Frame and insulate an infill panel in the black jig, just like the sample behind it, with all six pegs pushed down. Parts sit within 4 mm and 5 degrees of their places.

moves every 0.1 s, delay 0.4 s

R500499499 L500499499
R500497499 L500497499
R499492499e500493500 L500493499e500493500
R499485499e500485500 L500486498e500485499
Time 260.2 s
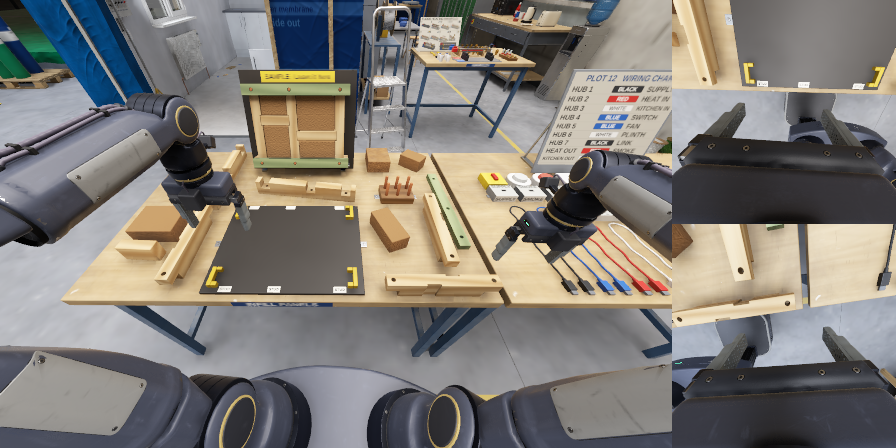C548 R603614321500600500600500492110e578540249 L431597333500600500600500492110e417538256 E504547

R500479499e500479500 L499479498e500479499
R500474498e500478499 L499474499e500478500
R500472499e500478499 L499472500e500478501
R500474499e500478500 L500475499e500478501
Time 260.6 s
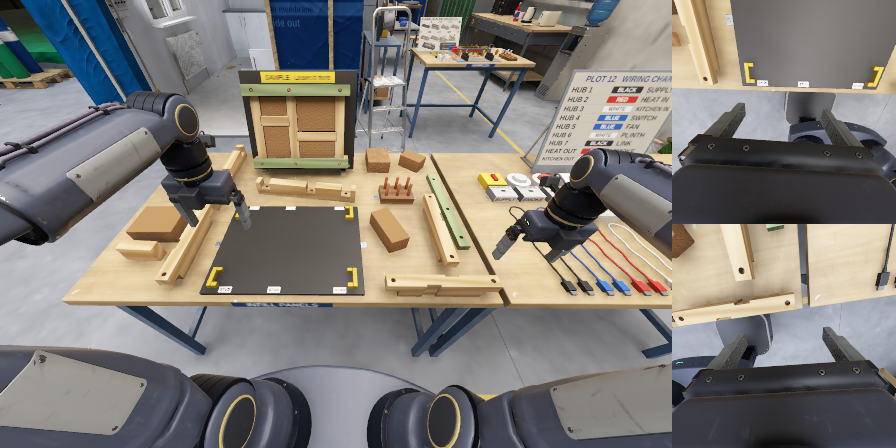C548 R603614322500600500600500492110e578540249 L431597333500600500600500492110e417538256 E504547

R500478499e500478500 L500478499e500478500
R499479499e500478500 L500479499e500478500
R499478499e500478500 L500477499e500478500
R500477499e500478500 L500477498e500478499
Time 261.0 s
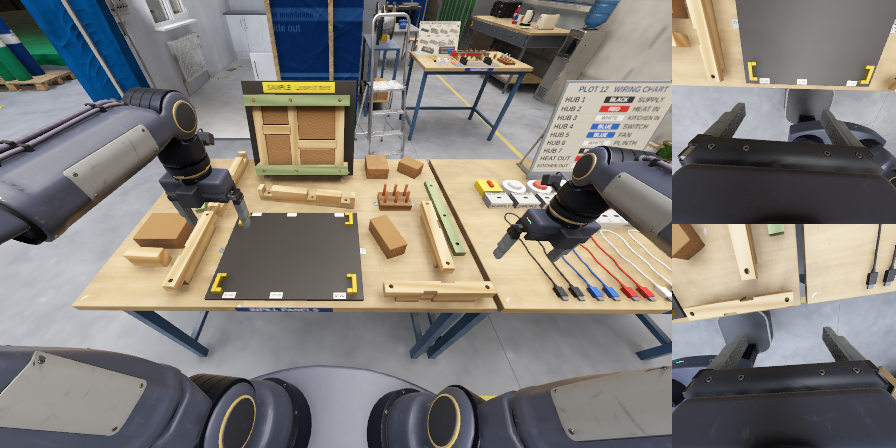C548 R603612321500600500600500492110e578540249 L431595333500600500600500492110e417538257 E504547

R500478499e500478500 L500478498e500479499
R500479499e500479500 L499479499e500479500
R499478499e500479500 L499478499e500479500
R500479499e500479500 L500479499e500479500
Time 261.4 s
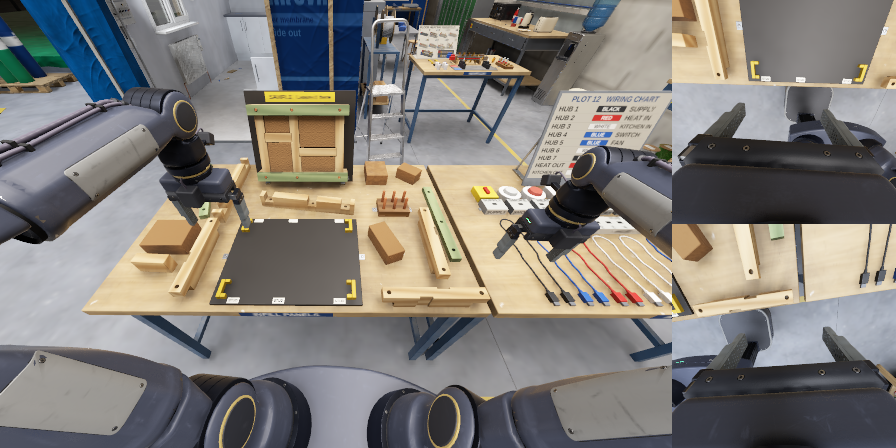C548 R603613321500600500600500492110e578540249 L431595333500600500600500492110e417538256 E504547

R500483499e500479501 L500483498e500479500
R500490499e500484501 L499490498e500484500
L499496499
hold
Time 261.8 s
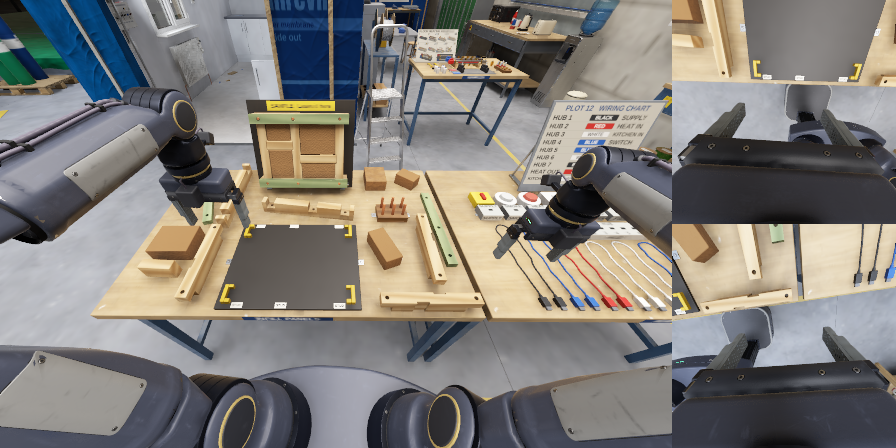C548 R603613321500600500600500492110e578540249 L431595333500600500600500492110e417538256 E504547

hold
hold
R497504498 L498506499
R493513498 L496515499
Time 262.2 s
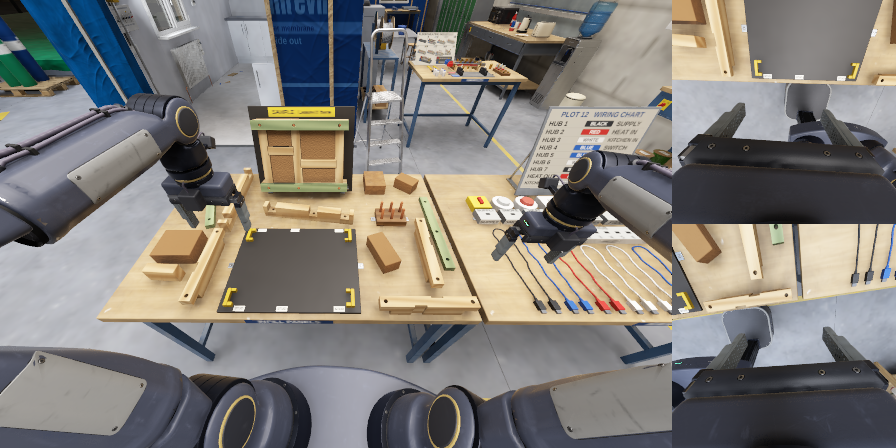C548 R603615322500600500600500492110e578540249 L431597333500600500600500492110e417538256 E504547

R487527499 L492530499
R482539499 L488543500
R477549498 L485554500
R475553498 L484559500
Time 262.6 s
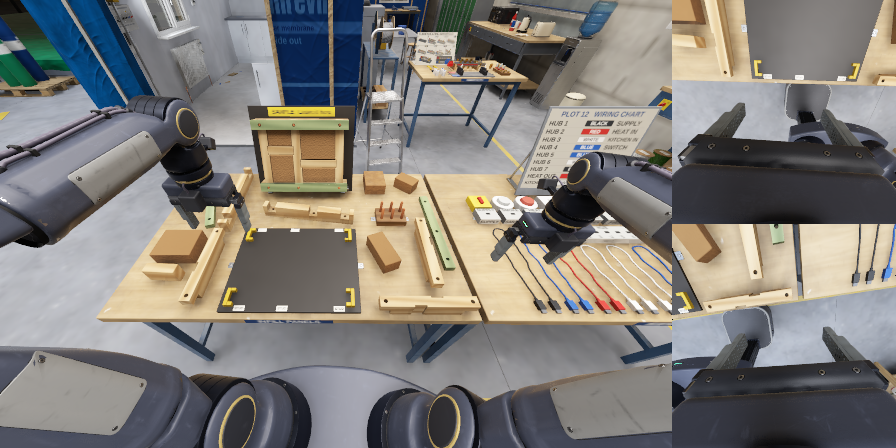C548 R602617322500600500600500492110e578540249 L430600333500600500600500492110e417538257 E504547

R476551498 L484562500
R479544499 L484561500
R485532499 L485557500501500500500
R491519499 L486549500
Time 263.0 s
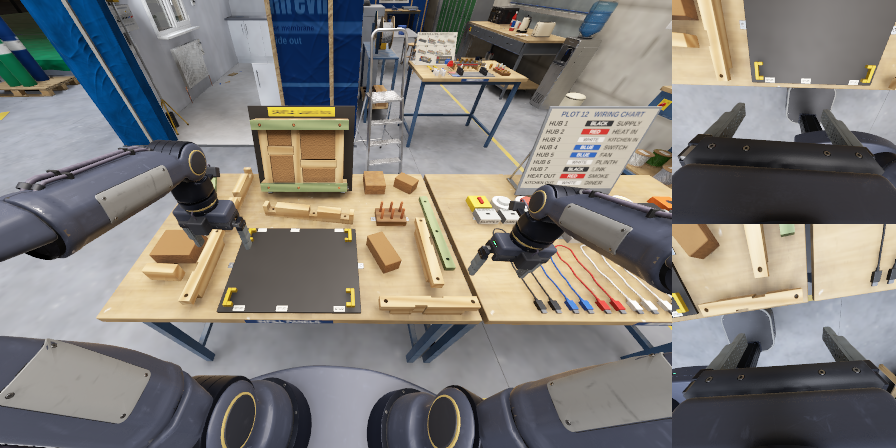C548 R595634321500600500600500492110e579540252 L426619334500600499600500492110e417539258 E504547

R496508498 L490534499
L494522498
L498509499
hold
